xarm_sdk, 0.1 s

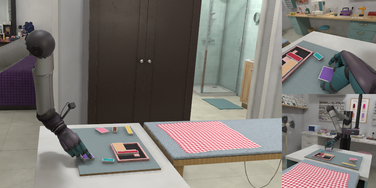R 482 -186 39, 63 -3 -78, -4 -100 0, 38, tips 15 10 124, 15 83 126, 6 43 74, -10 41 66, -22 39 59. Base. Camera 20 -1380 604, 50 84 -23, 86 -50 6
arm.set_servo_cartesian([481.8, -185.8, 38.9, -180.0, -39.1, -2.3])
arm.set_gripper_position(337)
arm.move_thumb(15.2, 10.0, 124.4)
arm.move_index(14.8, 82.9, 125.7)
arm.move_middle(6.2, 43.3, 74.2)
arm.move_ring(-9.7, 40.6, 65.9)
arm.move_little(-21.5, 38.6, 59.5)
base.move(0.0, 0.0, 0.0)

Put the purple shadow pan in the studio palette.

arm.set_servo_cartesian([481.8, -185.4, 28.2, -180.0, -39.1, -2.3])
arm.set_gripper_position(338)
arm.move_thumb(14.5, 9.6, 124.4)
arm.move_index(14.8, 83.0, 125.7)
arm.move_middle(6.3, 43.3, 74.3)
arm.move_ring(-9.7, 40.4, 65.5)
arm.move_little(-21.7, 39.1, 59.2)
base.move(0.0, -0.1, 0.0)
